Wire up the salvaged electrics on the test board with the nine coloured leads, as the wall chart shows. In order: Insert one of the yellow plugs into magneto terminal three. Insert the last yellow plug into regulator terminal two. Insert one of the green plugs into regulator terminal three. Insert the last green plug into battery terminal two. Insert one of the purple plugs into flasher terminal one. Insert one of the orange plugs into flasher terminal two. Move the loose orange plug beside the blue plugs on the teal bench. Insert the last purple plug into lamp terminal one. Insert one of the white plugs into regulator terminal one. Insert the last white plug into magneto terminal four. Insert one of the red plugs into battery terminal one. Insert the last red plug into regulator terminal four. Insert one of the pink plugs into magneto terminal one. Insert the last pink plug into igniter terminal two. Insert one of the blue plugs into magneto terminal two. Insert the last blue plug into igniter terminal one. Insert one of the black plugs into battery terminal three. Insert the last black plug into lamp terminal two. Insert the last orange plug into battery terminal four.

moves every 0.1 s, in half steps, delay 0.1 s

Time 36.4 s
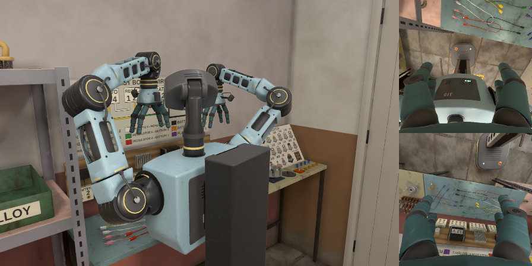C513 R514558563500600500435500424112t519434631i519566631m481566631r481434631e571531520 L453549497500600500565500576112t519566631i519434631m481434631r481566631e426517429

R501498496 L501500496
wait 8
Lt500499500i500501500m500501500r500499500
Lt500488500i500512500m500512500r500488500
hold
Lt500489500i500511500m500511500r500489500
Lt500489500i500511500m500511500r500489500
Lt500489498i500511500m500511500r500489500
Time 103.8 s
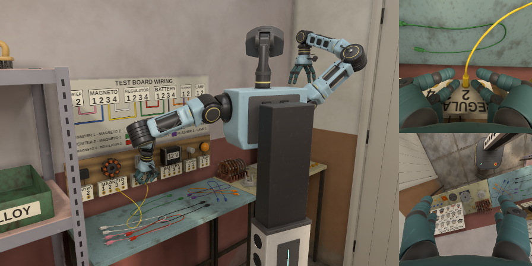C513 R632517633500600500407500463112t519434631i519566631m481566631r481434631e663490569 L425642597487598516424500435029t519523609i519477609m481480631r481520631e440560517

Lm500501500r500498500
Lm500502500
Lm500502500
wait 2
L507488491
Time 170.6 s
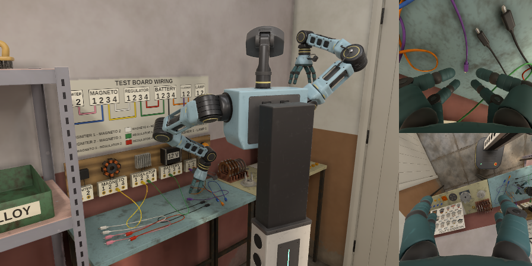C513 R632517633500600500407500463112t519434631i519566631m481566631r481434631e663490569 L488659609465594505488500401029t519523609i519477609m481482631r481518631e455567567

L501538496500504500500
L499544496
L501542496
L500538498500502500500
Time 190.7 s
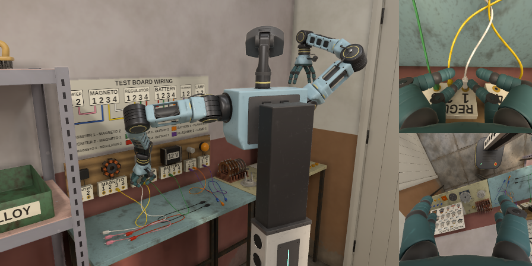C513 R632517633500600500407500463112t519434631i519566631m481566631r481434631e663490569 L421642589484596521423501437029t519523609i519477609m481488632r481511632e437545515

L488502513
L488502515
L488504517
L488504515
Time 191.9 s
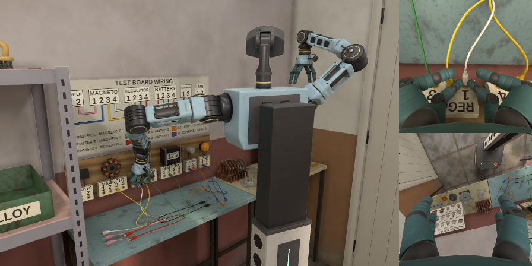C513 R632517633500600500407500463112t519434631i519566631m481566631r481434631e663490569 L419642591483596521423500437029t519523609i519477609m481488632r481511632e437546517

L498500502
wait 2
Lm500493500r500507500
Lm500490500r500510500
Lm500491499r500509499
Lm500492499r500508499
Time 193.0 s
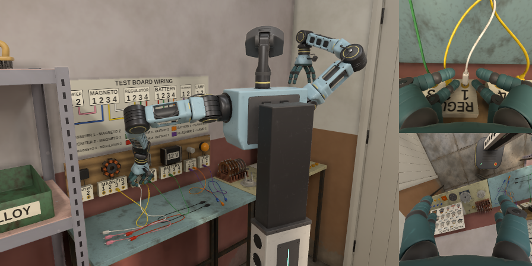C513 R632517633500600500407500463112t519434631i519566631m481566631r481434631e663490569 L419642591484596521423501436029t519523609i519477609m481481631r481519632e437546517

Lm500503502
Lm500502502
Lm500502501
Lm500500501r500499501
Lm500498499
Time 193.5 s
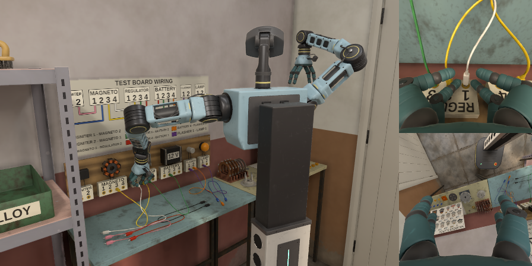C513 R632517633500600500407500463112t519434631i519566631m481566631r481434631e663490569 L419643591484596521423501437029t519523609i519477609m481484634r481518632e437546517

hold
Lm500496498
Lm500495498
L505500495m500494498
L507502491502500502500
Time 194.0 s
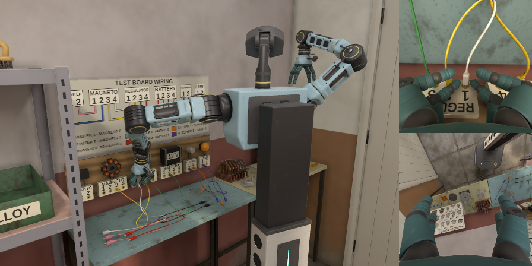C513 R632517633500600500407500463112t519434631i519566631m481566631r481434631e663490569 L419643591484596521423501436029t519523609i519477609m481482631r481517633e437546517

L512506483505500505500m500495501
L517510478507500507500m500497503
L521512475509500507500m500503503
L521512475509502507500m500507502
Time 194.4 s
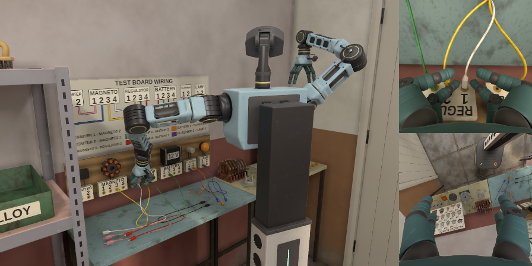C513 R632517633500600500407500463112t519434631i519566631m481566631r481434631e663490569 L420644589481595523423500436029t519523609i519477609m481482631r481517633e437546515

L519508480507502507500m500507502
L512504485m500502500r500500499
L509502491504500502500m500497499r500501499
Lm500495499
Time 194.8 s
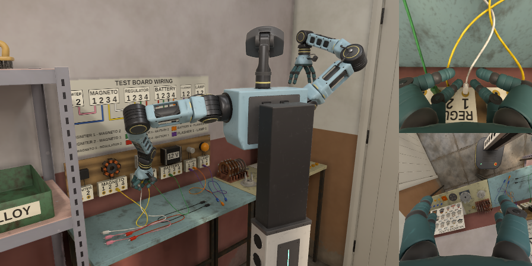C513 R632517633500600500407500463112t519434631i519566631m481566631r481434631e663490569 L423645586478594527422500437029t519523609i519477609m481486632r481517632e438545512

hold
Lm500497499
hold
hold
Lm500516495r500483494
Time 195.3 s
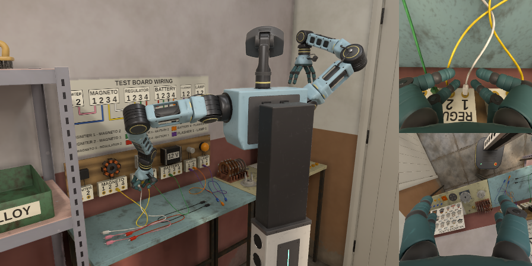C513 R632517633500600500407500463112t519434631i519566631m481566631r481434631e663490569 L423645586478594528423500437029t519523609i519477609m481482631r481518632e438545512

Lm500518493r500482493
Lm500518492r500482492
Lm500517491r500483491
hold
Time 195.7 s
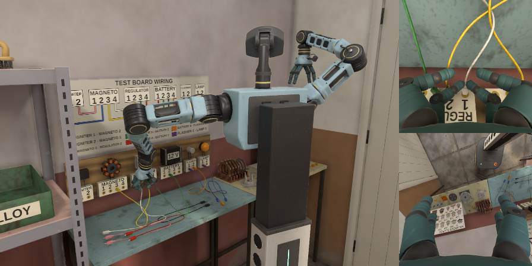C513 R632517633500600500407500463112t519434631i519566631m481566631r481434631e663490569 L423645586478594528423500437029t519523609i519477609m481491628r481508628e438545512

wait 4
L500496500
L500492500
L498492504
L495494507
L493498511
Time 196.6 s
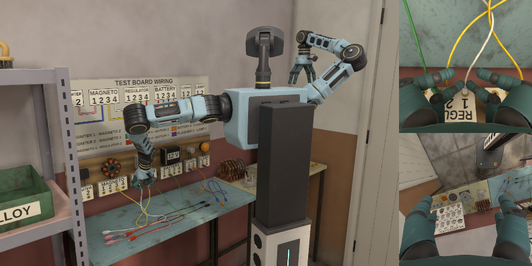C513 R632517633500600500407500463112t519434631i519566631m481566631r481434631e663490569 L423645586478594528423501437029t519523609i519477609m481491628r481508628e438545512

L490498513
L488500517
L486500518
L486502516
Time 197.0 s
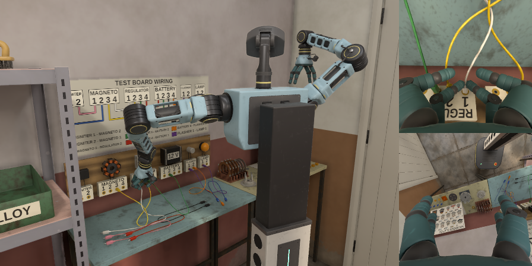C513 R632517633500600500407500463112t519434631i519566631m481566631r481434631e663490569 L422645587478594527423500437029t519523609i519477609m481491628r481508628e438545513

L486500518500500502500
L486500518
L486500516
L490500513
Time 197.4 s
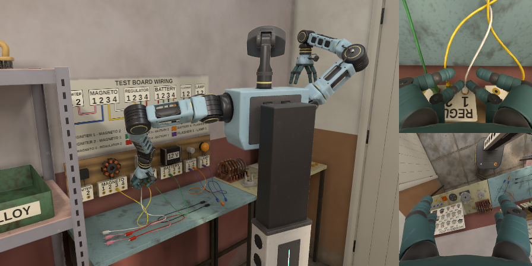C513 R633517632500600500407500463112t519434631i519566631m481566631r481434631e663490569 L422644587478594527423500437029t519523609i519477609m481491628r481508628e438546514

L493500507
L496500503
L498500502
L500500502
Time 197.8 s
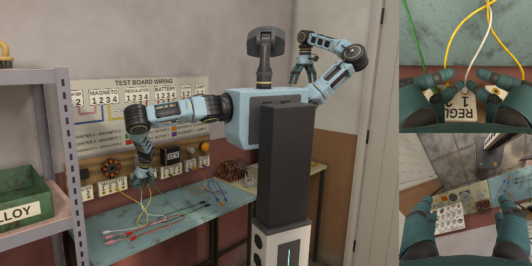C513 R632517632500600500407500463112t519434631i519566631m481566631r481434631e663490569 L422644587478594527423500437029t519523609i519477609m481491628r481508628e438545513

hold
hold
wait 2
Lm500491499r500509499
Lm500492498r500508498
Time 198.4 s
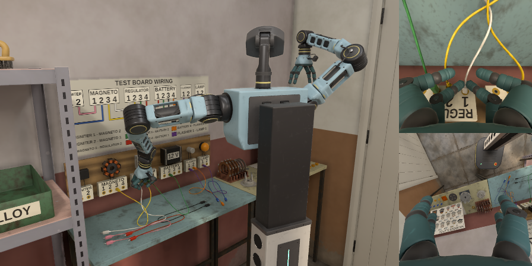C513 R632517633500600500407500463112t519434631i519566631m481566631r481434631e663490569 L422644587477594527423500437029t519523609i519477609m481491628r481508628e438545513

hold
Lm500490500r500510500
Lm500495502r500505502
Lm500498503r500502503
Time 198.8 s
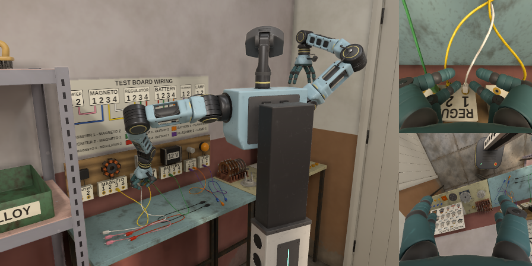C513 R632517633500600500407500463112t519434631i519566631m481566631r481434631e663490569 L422645588477594527423500437029t519523609i519477609m481482627r481518627e438545513

Lm500505503r500499503
Lm500508502r500499502
Lm500503502
Lm500498501r500500501
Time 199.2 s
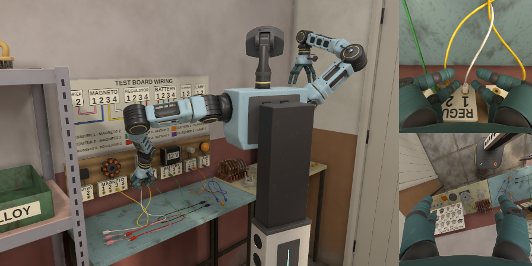C513 R632517633500600500407500463112t519434631i519566631m481566631r481434631e663490569 L422645588477594527423500437029t519523609i519477609m481486630r481519630e438545513

Lm500496501
hold
hold
L507488491m500499500
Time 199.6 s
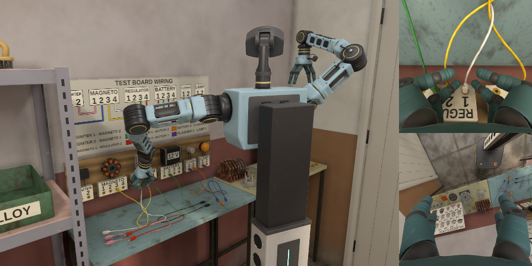C513 R632517633500600500407500463112t519434631i519566631m481566631r481434631e663490569 L422645588477594527423500437029t519523609i519477609m481483631r481519631e438545513

L512476481
L521458460
L524450437
L510456407
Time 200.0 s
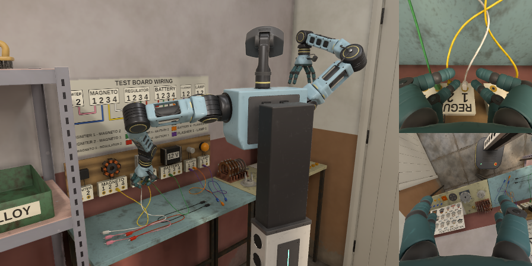C513 R632517633500600500407500463112t519434631i519566631m481566631r481434631e663490569 L424640583477594527423500437029t519523609i519477609m481482631r481519631e439542507

L489470384500498500500e541456402
L472486373500484500500e546464407
L466494375500466498500e544468425
L468500385500448498500e538478442
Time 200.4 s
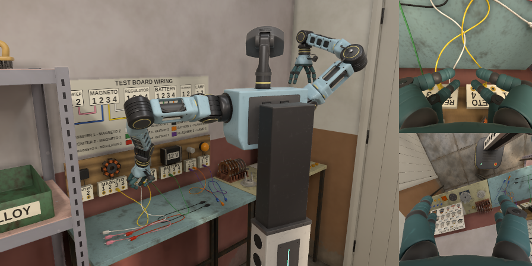C513 R632517633500600500407500463112t519434631i519566631m481566631r481434631e663490569 L421636564476593526427500432029t519523609i519477609m481482631r481519631e446536493

L469504399500436498500e530484457
L469506411500428500500e522494471
L468510421498424500500e515504480
L467514429498422500500e507510489
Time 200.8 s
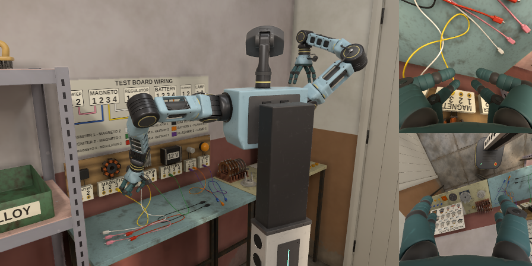C513 R632517633500600500407500463112t519434631i519566631m481566631r481434631e663490569 L417637551470594517452501412029t519523609i519477609m481482631r481519631e449534487

L462518433498422500500e500510498
L455526440500422500500
L451536443500424500500
L444550452500426500500
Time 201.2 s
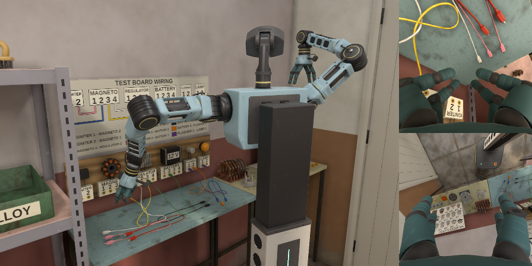C513 R632517633500600500407500463112t519434631i519566631m481566631r481434631e663490569 L409641539466594501498501400029t519523609i519477609m481482631r481519631e449536488

L443564458498430500500
L449574469498442502500
L462576479500456502500
L477564487
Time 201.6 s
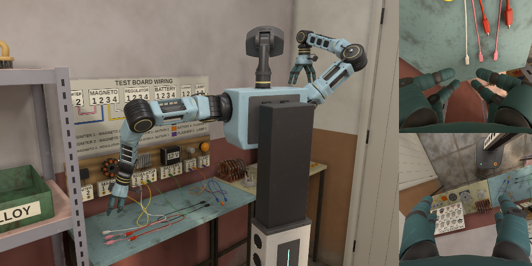C513 R632517633500600500407500463112t519434631i519566631m481566631r481434631e663490569 L402650533467594490529500404029t519523609i519477609m481482631r481519631e445539495

L491548493
L498528498500496500500
L502516498
hold
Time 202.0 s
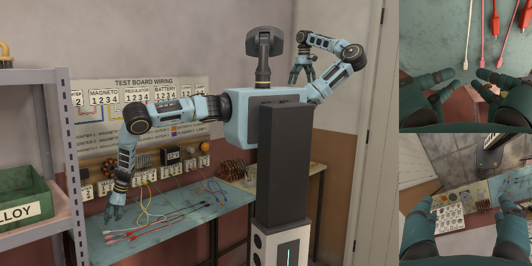C513 R632517633500600500407500463112t519434631i519566631m481566631r481434631e663490569 L400658532468594487537500407029t519523609i519477609m481482631r481519631e440543504

hold
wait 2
L502502500
L502508500
L504520501500502502500
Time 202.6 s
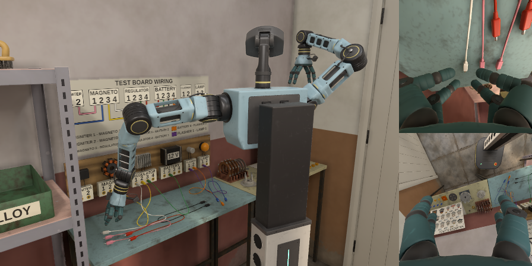C513 R632517633500600500407500463112t519434631i519566631m481566631r481434631e663490569 L400659532468594487537500407029t519523609i519477609m481482631r481519631e440543505

L504530501500504502500
L504538501500506500500
L504542501500506500500
L502540500
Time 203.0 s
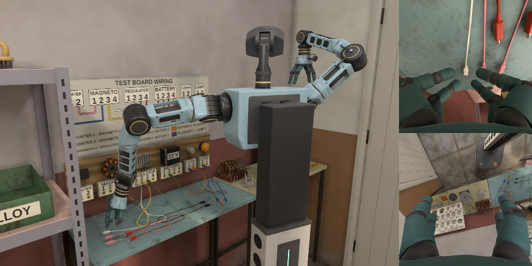C513 R632517633500600500407500463112t519434631i519566631m481566631r481434631e663490569 L400663532467594488535500406029t519523609i519477609m481482631r481519631e439545508

L502536498e497524526
L502526498e500520514
L502518498
L502510498
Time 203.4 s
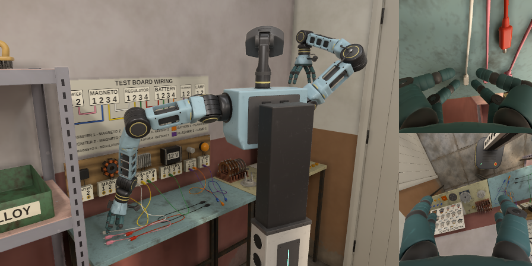C513 R632517633500600500407500463112t519434631i519566631m481566631r481434631e663490569 L400669532467594488533500406029t519523609i519477609m481482631r481519631e438549513

hold
hold
hold
hold
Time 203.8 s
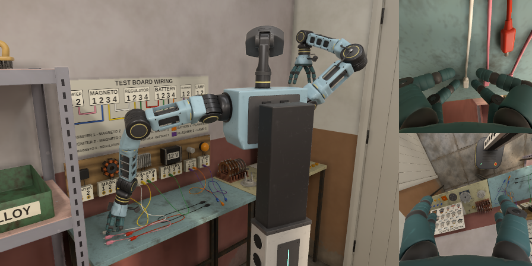C513 R632517633500600500407500463112t519434631i519566631m481566631r481434631e663490569 L400670532467594488533500406029t519523609i519477609m481482631r481519631e438550513

Lm500510500r500490500
hold
Lr500491500
Lm500506500r500493500
Lm500509499r500490499
Lm500512497r500488497
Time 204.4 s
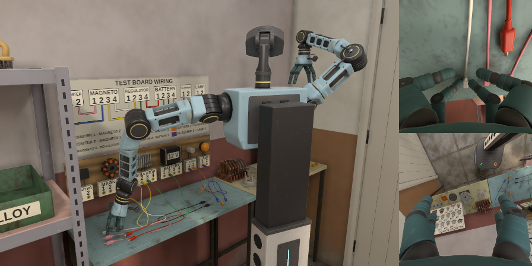C513 R632517633500600500407500463112t519434631i519566631m481566631r481434631e663490569 L400670532467594488533500406029t519523609i519477609m481488632r481512632e438550513

Lm500515495r500485495
Lm500518492r500482492
L500502500
Lm500517492
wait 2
L500488500
L502470500500502500500
L509444509500514500500
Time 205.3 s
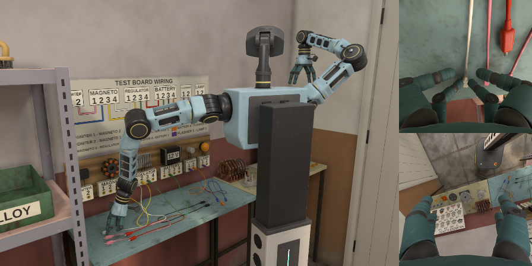C513 R632517633500600500407500463112t519434631i519566631m481566631r481434631e663490569 L400669532467594488533500406029t519523609i519477609m481489633r481511633e439549512

L520422521500528500500
L530414534500548500500
L537416543500562500500
L540426548500572500500
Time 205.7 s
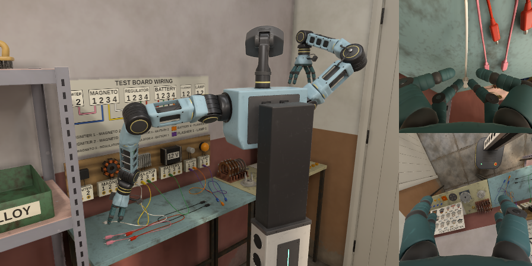C513 R632517633500600500407500463112t519434631i519566631m481566631r481434631e663490569 L404657537465594495513500401029t519523609i519477609m481489633r481511633e441541502

L538434551500576500500
L536440551502578500500
L534446553502580500500
L531450556502580500500
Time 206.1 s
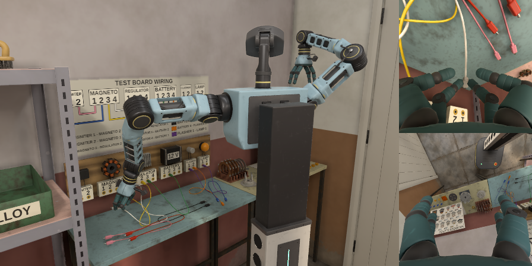C513 R632517633500600500407500463112t519434631i519566631m481566631r481434631e663490569 L409648544466594508477500403029t519523609i519477609m481489633r481511633e444537497

L528456564500580500500
L522464577500576500500e500496500
L517476589500570500500
L504492595502556500500
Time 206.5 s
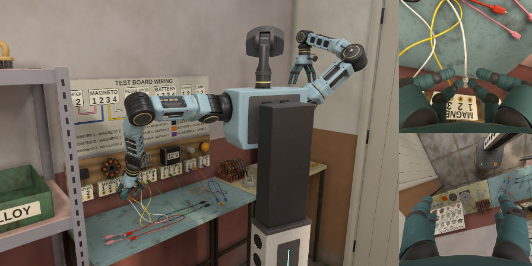C513 R632517633500600500407500463112t519434631i519566631m481566631r481434631e663490569 L413641555473594521439500421029t519523609i519477609m481489633r481511633e445533494

L494508592502540500500
L491516573
L491516553
L494510530
